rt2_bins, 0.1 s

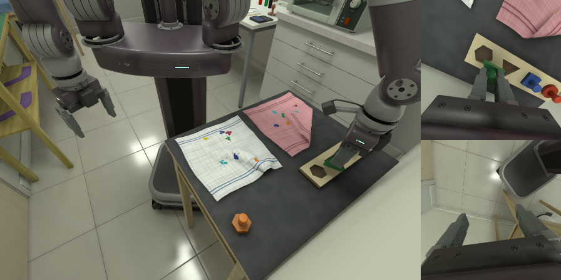R 299 -164 872, 1 0 -100, -87 50 -1, 94. L 372 505 855, 0 -2 -100, -81 59 -1, 20. Base. Camera 693 180 1256, -67 -2 -74, -6 100 2

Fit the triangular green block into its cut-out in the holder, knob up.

0 128 128 128 128 128 128 0 123 132 125 128 128 128 254 128 128 128
